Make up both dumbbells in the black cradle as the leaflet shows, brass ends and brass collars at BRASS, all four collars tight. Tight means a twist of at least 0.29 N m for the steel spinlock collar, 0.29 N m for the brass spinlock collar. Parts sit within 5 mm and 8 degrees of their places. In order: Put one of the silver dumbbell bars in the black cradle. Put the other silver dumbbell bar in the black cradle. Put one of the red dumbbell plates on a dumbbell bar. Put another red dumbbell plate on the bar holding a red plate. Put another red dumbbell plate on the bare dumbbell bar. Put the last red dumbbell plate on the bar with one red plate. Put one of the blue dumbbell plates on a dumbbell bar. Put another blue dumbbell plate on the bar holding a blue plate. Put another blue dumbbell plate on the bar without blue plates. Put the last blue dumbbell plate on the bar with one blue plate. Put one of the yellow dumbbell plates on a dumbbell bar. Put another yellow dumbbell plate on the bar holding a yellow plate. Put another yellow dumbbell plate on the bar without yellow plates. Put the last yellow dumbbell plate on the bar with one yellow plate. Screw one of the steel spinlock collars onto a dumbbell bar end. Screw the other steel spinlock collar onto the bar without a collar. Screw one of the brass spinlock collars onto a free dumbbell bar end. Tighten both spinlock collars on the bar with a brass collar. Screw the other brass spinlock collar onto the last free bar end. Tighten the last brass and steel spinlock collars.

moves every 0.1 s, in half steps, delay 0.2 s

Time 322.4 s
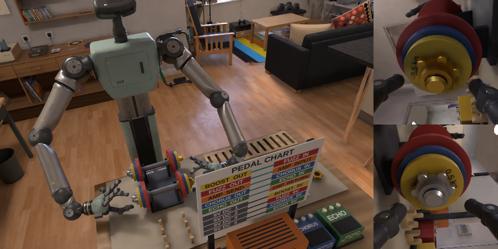C536 R415722424599497512497400500063t500458645i523602629m500539646r477603629e320665475 L489722448412492453505596474071t500546645i523398629m500458646r477398629e527669536

L498498504
L499498506
hold
L500498503
hold
Rt500502500m500498500 L498498501501500502500t500498500m500502500
R501498502507498502500t500505500m500495500 L498496501507500502500t500495500m500506500
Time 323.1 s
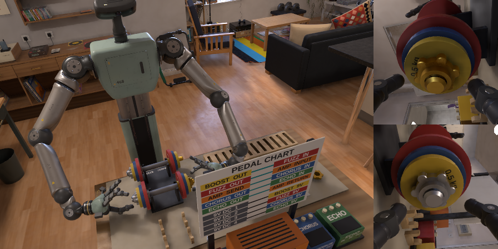C536 R415722424599497512497400500063t500458645i523602629m500539646r477603629e320665475 L489722449412492453505596474070t500545645i523398629m500458646r477398629e527669537

R502498503515496503500 L500496503516500505500t500491500m500509500
R504498505522496506500t500505500m500495500 L500496503525500509500t500490500m500505500e495500494
R504498505523496507500t500505500m500495500 L500496503530500509500t500495500m500505500
R504498505525494506500t500503500 L498496501533500510500t500495500m500504500
R504498505526494508500t500511498i500496503m500483496r500496503 L500496503534500511500m500506499
